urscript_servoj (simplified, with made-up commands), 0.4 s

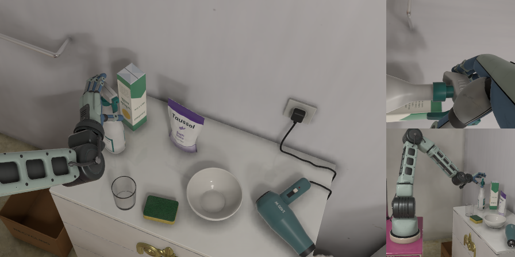R joints 91 -30 110 132 -11 -52 -16, 810 238 214, 89 -4 -46, 27 85 45, 81, tips 13 -11 103, 18 93 103, 3 91 105, -10 91 102, -24 89 85. Camera 343 -261 1132, 48 27 -84, 58 -81 7
servoj([1.5874, -0.5206, 1.9214, 2.2982, -0.1988, -0.9048, -0.2759])
rq_move(0)
set_thumb([0.013, -0.011, 0.103])
set_index([0.018, 0.093, 0.103])
set_middle([0.003, 0.091, 0.105])
set_ring([-0.010, 0.091, 0.102])
set_little([-0.024, 0.089, 0.085])

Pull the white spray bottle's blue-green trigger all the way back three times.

servoj([1.5555, -0.5051, 1.9028, 2.3056, -0.1913, -0.8902, -0.2891])
set_index([0.018, 0.091, 0.103])
set_middle([0.003, 0.092, 0.104])
set_ring([-0.010, 0.091, 0.101])
set_little([-0.023, 0.090, 0.084])
